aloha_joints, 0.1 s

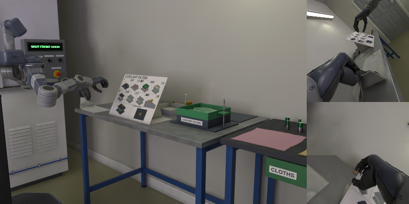R joints 94 72 -94 123 28 -20 44, 509 -261 1038, 69 18 -71, 68 18 71, 25, tips 15 26 124, 21 67 125, 4 67 125, -13 67 122, -27 69 109. L joints 46 68 -91 85 -55 33 108, 548 19 929, 29 -48 -83, -18 82 -54, 0, tips 15 -37 123, 17 -51 125, 3 -47 126, -13 -47 122, -27 -49 110. Torso joints 537. Base. Camera -513 -1880 1270, 67 72 -17, 73 -68 -1
[0.796, 1.193, -1.580, 1.483, -0.955, 0.575, 1.891, 0.00, 0.015, -0.037, 0.123, 0.017, -0.051, 0.125, 0.003, -0.047, 0.126, -0.013, -0.047, 0.122, -0.027, -0.049, 0.110, 1.639, 1.249, -1.642, 2.148, 0.493, -0.349, 0.766, 0.26, 0.015, 0.026, 0.124, 0.021, 0.067, 0.125, 0.004, 0.067, 0.125, -0.013, 0.067, 0.122, -0.027, 0.069, 0.109, 0.537, 0.000, 0.000, 0.000]

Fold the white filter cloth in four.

[0.701, 1.384, -1.667, 1.495, -1.006, 0.512, 2.088, 0.00, 0.017, -0.055, 0.117, 0.019, -0.035, 0.118, 0.004, -0.040, 0.122, -0.013, -0.047, 0.122, -0.027, -0.049, 0.110, 1.640, 1.250, -1.642, 2.148, 0.494, -0.348, 0.766, 0.26, 0.015, 0.026, 0.124, 0.021, 0.067, 0.125, 0.004, 0.067, 0.125, -0.013, 0.067, 0.122, -0.027, 0.069, 0.109, 0.537, 0.000, 0.000, 0.000]
